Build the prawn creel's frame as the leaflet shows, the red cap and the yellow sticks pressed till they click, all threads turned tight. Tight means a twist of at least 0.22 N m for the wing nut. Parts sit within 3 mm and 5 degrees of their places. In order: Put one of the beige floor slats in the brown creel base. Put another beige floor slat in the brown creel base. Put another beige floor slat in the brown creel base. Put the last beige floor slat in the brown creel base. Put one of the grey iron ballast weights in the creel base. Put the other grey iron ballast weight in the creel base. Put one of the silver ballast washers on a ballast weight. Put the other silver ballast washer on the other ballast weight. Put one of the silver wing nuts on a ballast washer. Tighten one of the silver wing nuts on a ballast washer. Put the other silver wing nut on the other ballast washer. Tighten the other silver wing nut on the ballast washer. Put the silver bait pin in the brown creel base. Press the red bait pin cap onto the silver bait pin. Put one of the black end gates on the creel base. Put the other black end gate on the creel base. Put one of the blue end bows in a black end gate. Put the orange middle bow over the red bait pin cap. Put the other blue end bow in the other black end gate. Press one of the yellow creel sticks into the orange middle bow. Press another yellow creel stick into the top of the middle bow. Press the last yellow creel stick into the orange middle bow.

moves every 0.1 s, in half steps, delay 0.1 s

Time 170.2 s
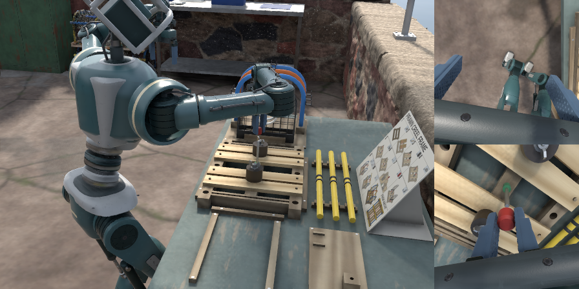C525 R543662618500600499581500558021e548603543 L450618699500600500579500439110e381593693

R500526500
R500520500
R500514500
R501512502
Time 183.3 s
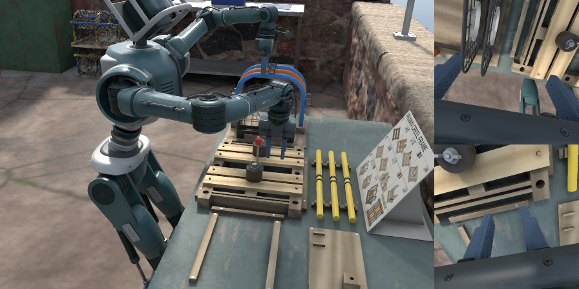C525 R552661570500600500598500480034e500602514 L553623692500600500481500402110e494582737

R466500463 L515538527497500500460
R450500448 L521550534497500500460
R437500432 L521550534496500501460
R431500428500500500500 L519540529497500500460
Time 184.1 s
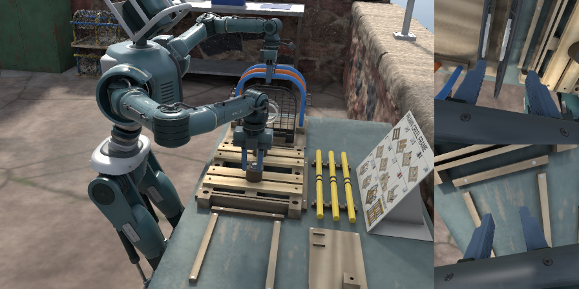C525 R528661545501600500598499480034e471603491 L559637702499600496481496402043e494589739

R431512425
R431516428
R431520428
R431524428
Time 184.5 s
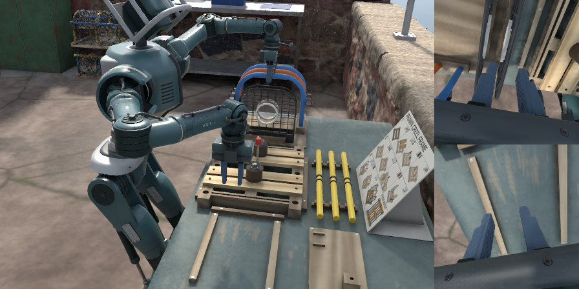C525 R513664529500600500598500480034e449607484 L559638701499600497481497402026e493589739

R434526428499500498500
R434530428
R432532429
R435532432
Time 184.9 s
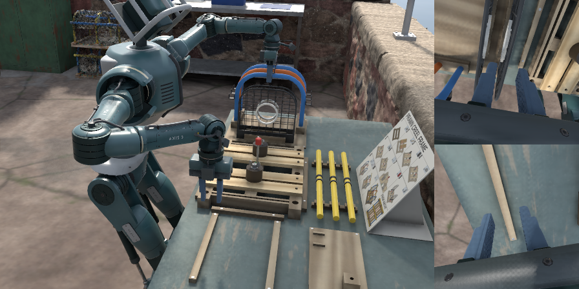C525 R498670513501600500598499480034e426610484 L559637701499600497481497402026e493589739

R440530435
R447528440
R456522451
R463518463
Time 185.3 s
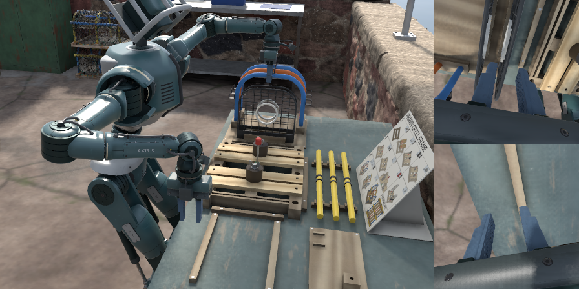C525 R486676500501600500598499480034e410610489 L559637701499600497481497402026e493589739

R476512475
R487506485
R495502494
hold
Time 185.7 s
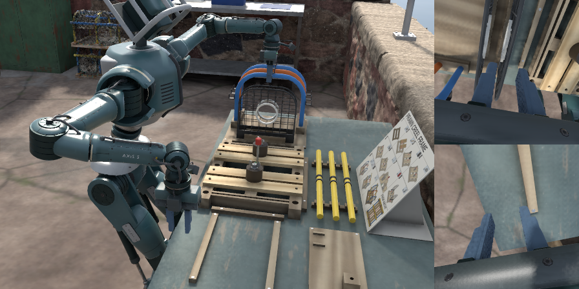C525 R481678495501600500598499480034e407609490 L559637701499600497481497402026e493589739

hold
L499510498
L497522497
L497534497
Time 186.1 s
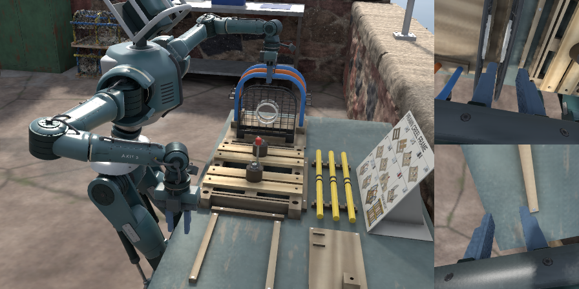C525 R481678495501600500598499480034e407609490 L559640701499600497481497402026e493590740

L499540498
L500538500
L500534500
L500526500
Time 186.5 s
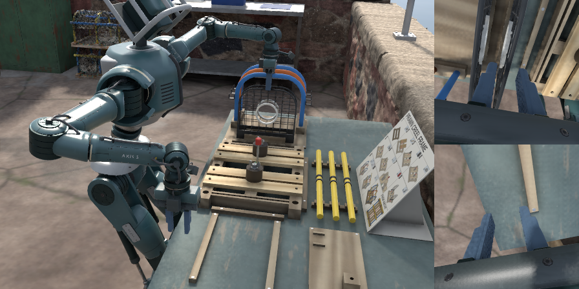C525 R481678495501600500598499480034e407609490 L559648701499600497481497402026e494592740

L500518500
L500508500
hold
hold
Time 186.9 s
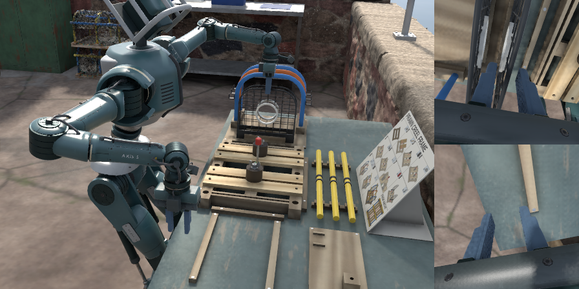C525 R481678495501600500598499480034e407609490 L559650701499600497481497402026e494593740

L500500500500500500474
hold
hold
hold
hold
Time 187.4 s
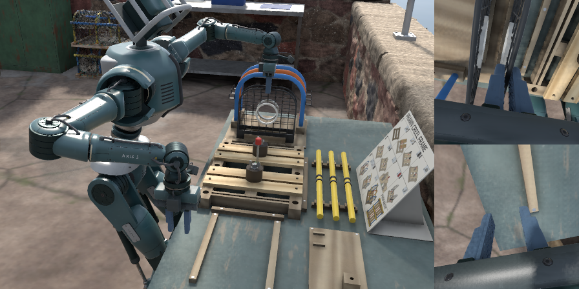C525 R481678495501600500598499480034e407609490 L559650701499600497481497402005e494593740

hold
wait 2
L500488500
L500474500
L500454497
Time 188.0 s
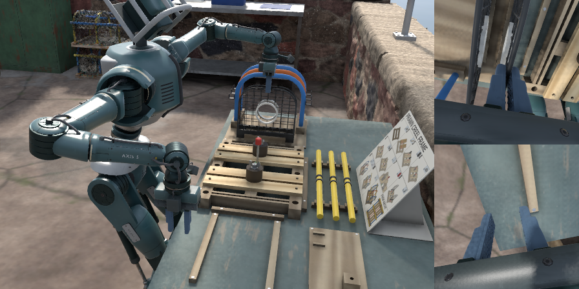C525 R481678495501600500598499480034e407609490 L559648701499600497481497402005e494593740

L499436493
L497418484
L496408477502500499500
L497400471
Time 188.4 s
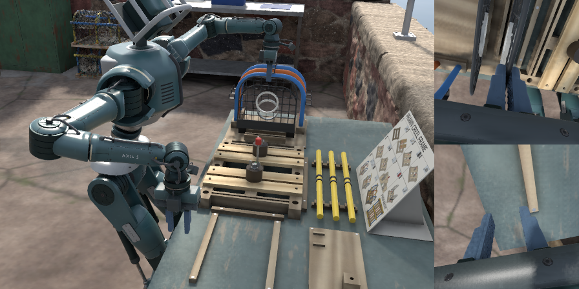C525 R481678495501600500598499480034e407609490 L558632698499600497481497402005e495588738

L495398470503500497500
L494404458
L489414444503500500500e518448466
Re502504499 L486432425e520448462
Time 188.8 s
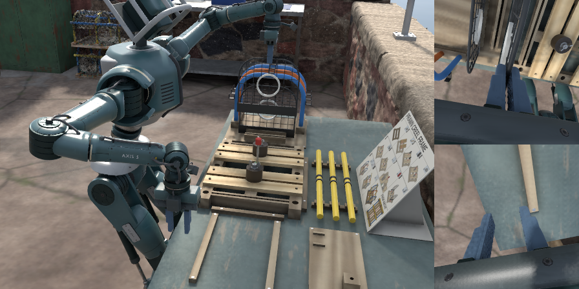C525 R481678495501600500598499480034e407609490 L557611689500600499481499402005e498578732

L485452411502500499500e522454458
L483474402e523464457
L481486398e525466452
L481494398e527470448
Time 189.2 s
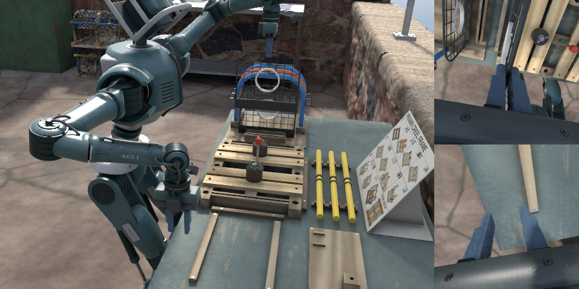C525 R481678495501600500598499480034e407610490 L553604669500600500481500402005e503570723

L481496398e526470444
L482498395e526472438
L482498395e527472436
L481498398e526474431
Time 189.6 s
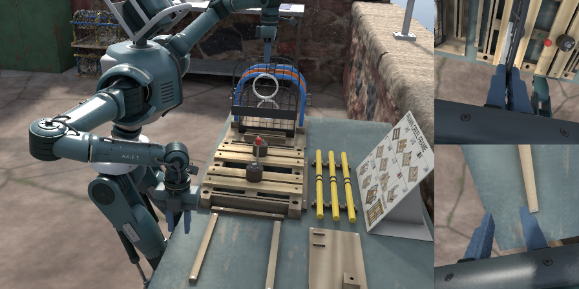C525 R481678495501600500598499480034e407610490 L548604646500600500481500402005e509563709

L481498398e522476427
L481498398e519480421
L483496396e517482418
L482496395e514484415
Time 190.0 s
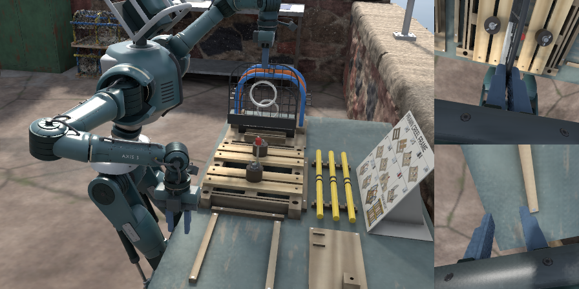C525 R481678495501600500598499480034e407610490 L544604624500600500481500402005e514559692

L482498395e510488410
L480498396e506492408
L481496398e499496406
L481496398
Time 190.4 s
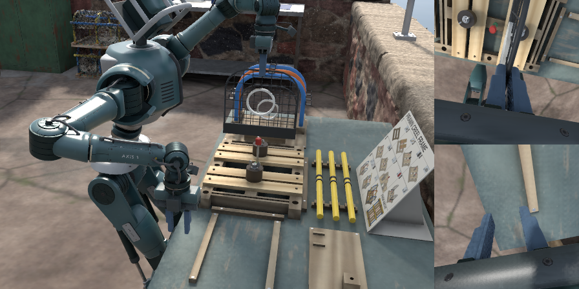C525 R481678495501600499598499480034e407610490 L540604602499600500481500402005e515557672

L481500398
L481506398
L483516402e484516404
L485540418
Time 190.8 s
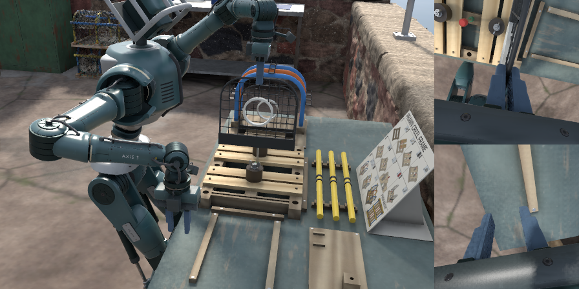C525 R481678495501600500598499480034e407610490 L536605580499600500481500402005e513560651

L490566438
L493586461
L496592477
R500500500 L500584487e512526490
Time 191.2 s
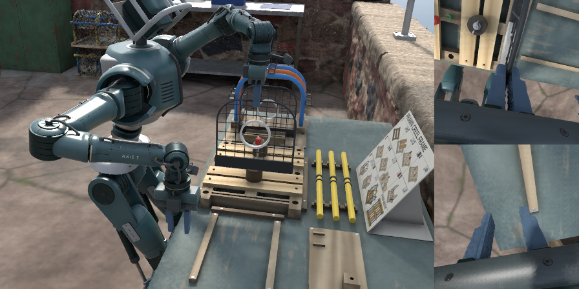C525 R481678495501600500598499480034e407610490 L534622570500600500481500402005e515568643

L499574493
L497562497502500499500
L500552500
L500536500
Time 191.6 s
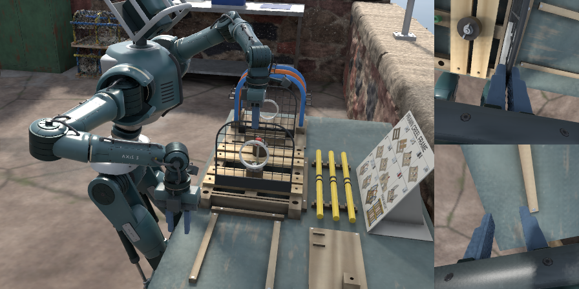C525 R481678495501600500598499480034e407610490 L534637568500600500481500402005e517572642

L500522500
L501510502
hold
hold
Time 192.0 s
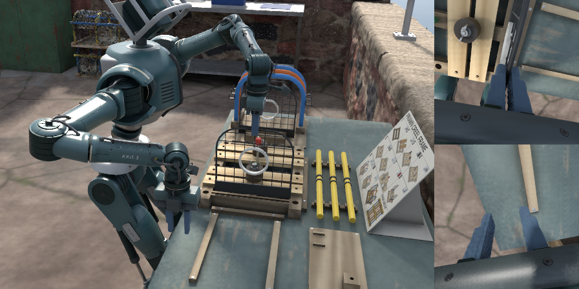C525 R481678495501600500598499480034e407610490 L534640569500600500481500402005e518574642

hold
L494502500
L490508501
L490512501
L496512501
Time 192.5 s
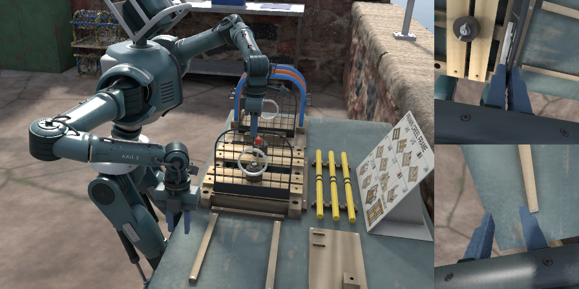C525 R481678495501600500598499480034e407610490 L532642569500600500481500402005e518574642

L500510500
L500510500
L500516500
L500522500e500504497
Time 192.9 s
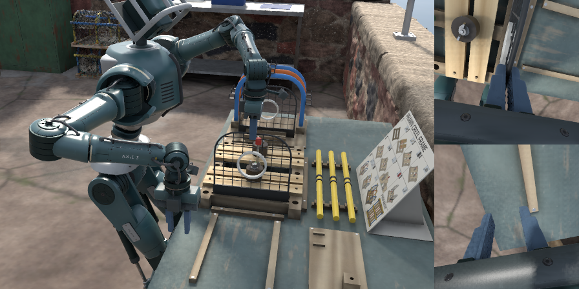C525 R481678495501600500598499480034e407610490 L532645569500600500481500402005e519575642

L500526500
L498526501
L498522501
L500514500
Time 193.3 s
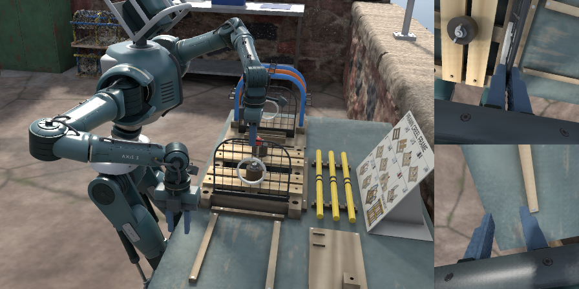C525 R481678495501600500598499480034e407610490 L532650569500600500481500402005e519577641

L502506499
hold
hold
hold
L498500501500500500510
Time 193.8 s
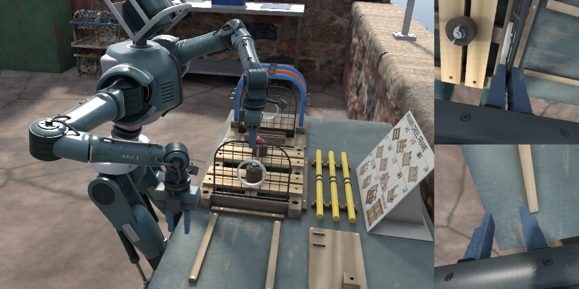C525 R481678495501600500598499480034e407610490 L532651569500600500481500402005e520578641

L500500500500500500507
L500500500
hold
L500494500
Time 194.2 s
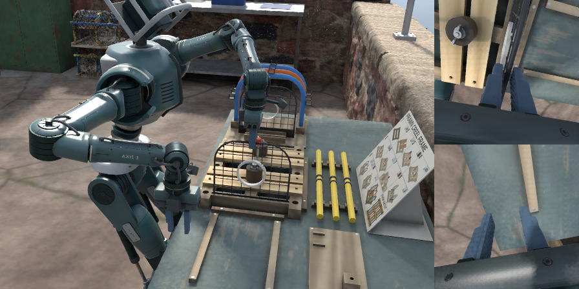C525 R481678495501600500598499480034e407610490 L532651569500600500481500402012e520578641

L500480500
L500460500
L501440504
L504440520e492464525
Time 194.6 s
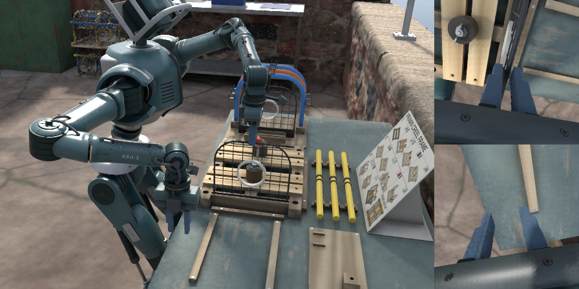C525 R481678495501600500598499480034e407610490 L532645569500600500481500402012e519575642

L506458545
L513478571500500500503
L519492594
L521498605e512478597
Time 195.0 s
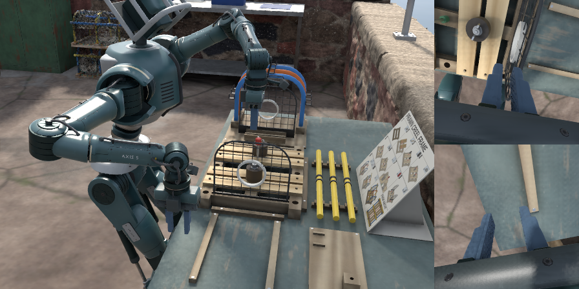C525 R481678495501600500598499480034e407610490 L534637580500600500481500402015e521568656

L519500609503500500500e505480598
L519500609e502488598
L521500608e498494596
L521500608e492498596
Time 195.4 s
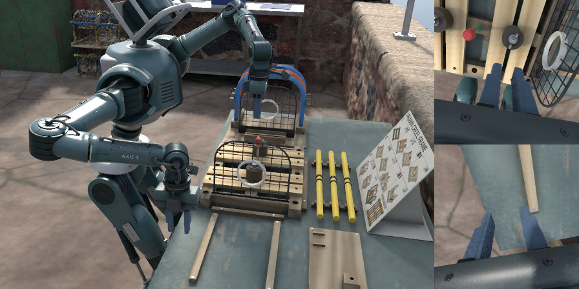C525 R481678495501600500598499480034e407610490 L539637603501600500481501402015e521565678

L521500608503500500503e488502594
L521500608e482508594
L521500608e478512592
L521500608e473514589
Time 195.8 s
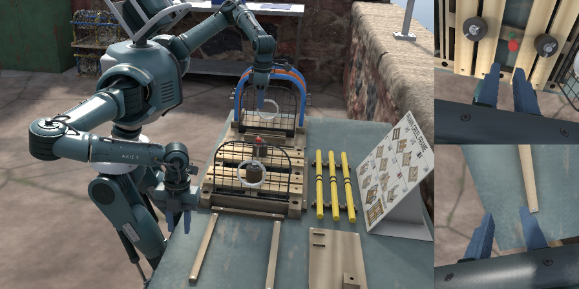C525 R481678495501600500598499480034e407610490 L544637627501600501481501402018e518567698

L521500608e469516584
L520500607503500500503e466520581
L521498608e464524575
L519500609e461528572
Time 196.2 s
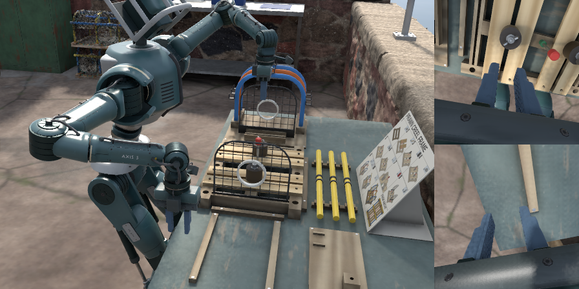C525 R481678495501600500598499480034e407610490 L548637650501600502481502402021e510571716

L521500608
L521500608
L521502608
L521500608503500500503
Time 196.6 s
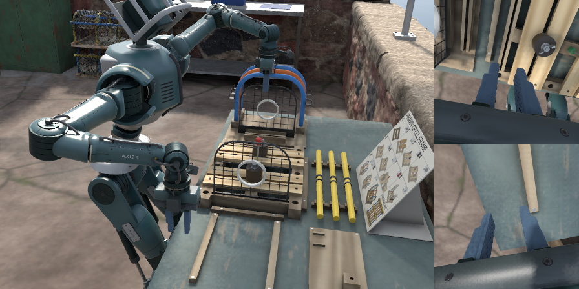C525 R481678495501600500598499480034e407610490 L553637673501600502481502402021e502579730

L521500608
L521500605503500500504
L519500599
L516498586
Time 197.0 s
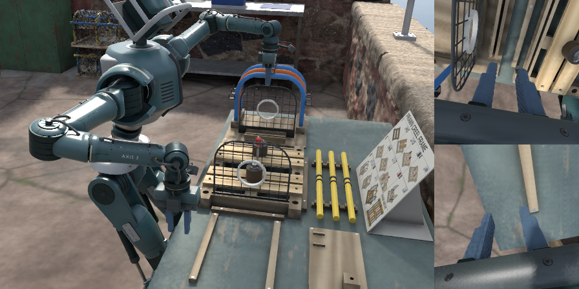C525 R481678495501600500598499480034e407610490 L558637696500600503481503402025e495586738

L513498571
L510500549
L507500530
L504500517
